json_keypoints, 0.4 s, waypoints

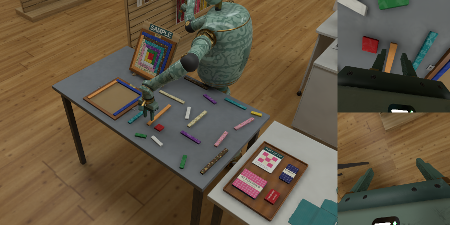R 492 -516 154, 33 -19 -93, -43 -90 3, 110. L 233 599 58, 1 0 -100, 98 -19 1, 38. Base. Camera -450 1771 1313, 32 -67 -67, -90 -43 0
{"right": {"points": [452.3, -493.6, 265.5, 519.4, -457.3, 152.4, 464.1, -574.8, 156.5]}, "left": {"points": [232.0, 598.5, 178.1, 261.3, 593.2, 58.3, 204.0, 604.6, 58.0]}, "base": [0.0, 0.0, 0.000]}

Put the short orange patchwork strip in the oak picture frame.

{"right": {"points": [452.7, -493.6, 265.4, 519.7, -457.3, 152.2, 464.4, -574.8, 156.4]}, "left": {"points": [231.1, 600.2, 140.3, 259.5, 594.3, 20.3, 202.2, 605.7, 20.4]}, "base": [0.0, 0.2, 0.000]}
